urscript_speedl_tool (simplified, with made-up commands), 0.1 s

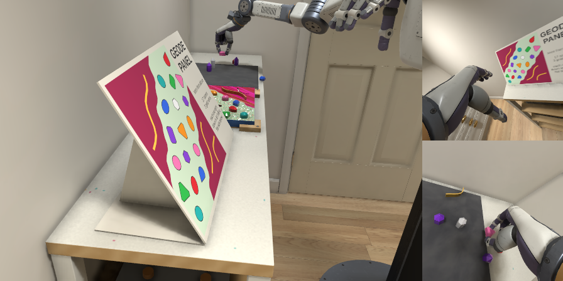R 60 336 1533, -3 100 2, -79 -4 61, 11, tips 15 28 124, 16 64 126, 6 43 68, -10 40 60, -21 39 55. L 250 95 585, -32 94 -13, 86 34 37, 96, tips 15 12 123, 21 -106 124, 4 -106 125, -13 -107 122, -28 -104 102. Base. Camera 1257, 1 45 89, 100 -2 0

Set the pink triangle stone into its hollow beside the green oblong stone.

right: speedl(in_tool([0.218, -0.070, -0.023, 0.06, 0.01, -0.08]), a=5)
right: rq_move(255)
right: set_thumb([0.000, 0.000, 0.000])
right: set_index([0.000, 0.000, 0.000])
right: set_middle([0.000, 0.000, 0.000])
right: set_ring([0.000, 0.000, 0.000])
right: set_little([0.000, 0.000, 0.000])
left: speedl(in_tool([0.000, 0.000, 0.000, 0.00, 0.00, 0.00]), a=5)
left: rq_move(0)
left: set_thumb([0.000, 0.000, 0.000])
left: set_index([0.000, 0.000, 0.000])
left: set_middle([0.000, 0.000, 0.000])
left: set_ring([0.000, 0.000, 0.000])
left: set_little([0.000, 0.000, 0.000])
set_base([0.000, 0.000, 0.00])
